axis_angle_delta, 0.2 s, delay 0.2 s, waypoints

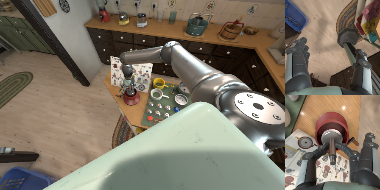R 607 -176 158, 0 3 -100, 0 100 3, 9, tips 0 -15 144, 23 89 140, 0 12 146, -23 89 140. L 348 439 469, 0 0 -100, 0 -100 0, 126, tips 0 76 145, 23 -74 147, 0 -74 147, -23 -74 147. Base. Head -29 57. Camera 117 -32 844, 47 -26 -84, -48 -88 0

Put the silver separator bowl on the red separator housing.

right position: 0.0 0.1 -2.1; rotation: 0.06 -0.83 0.56 0.2; gripper: 0.0; thumb: 0.0 2.1 -1.0; index: 0.0 0.0 0.0; middle: 0.0 -2.8 -1.6; ring: 0.0 0.0 0.0
left position: 0.0 0.1 0.0; rotation: 0.67 -0.74 0.00 0.1
base: 0.0 0.0 0.1
head: 0.5 0.0
